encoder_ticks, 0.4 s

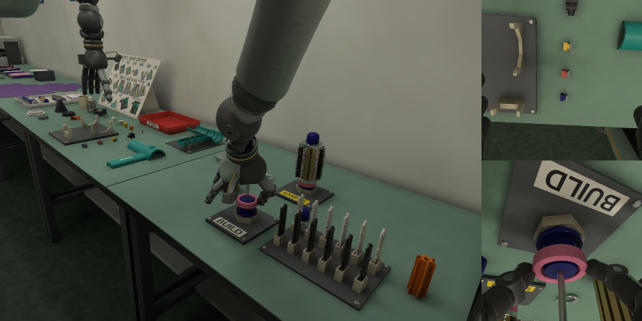R joints 69 71 -125 117 -9 -27 -9, 411 -281 64, 40 25 -88, -50 86 1, 43, tips 0 -33 145, 23 82 144, 0 28 146, -23 78 145. L joints -48 120 9 115 -44 3 -139, 402 437 183, 0 0 -100, 0 -100 0, 126, tips 0 76 145, 23 -74 147, 0 -74 147, -23 -74 147. Torso joints 831. Base. Camera -48 -697 404, 67 64 -38, 70 -71 4
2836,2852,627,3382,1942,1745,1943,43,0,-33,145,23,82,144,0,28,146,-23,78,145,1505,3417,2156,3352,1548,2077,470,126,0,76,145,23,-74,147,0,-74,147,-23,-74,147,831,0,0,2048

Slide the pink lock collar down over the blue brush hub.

2810,2830,625,3353,1972,1750,1934,46,0,-35,145,23,82,144,0,30,146,-23,78,145,1505,3416,2156,3352,1547,2077,470,126,0,76,145,23,-74,147,0,-74,147,-23,-74,147,831,0,0,2048
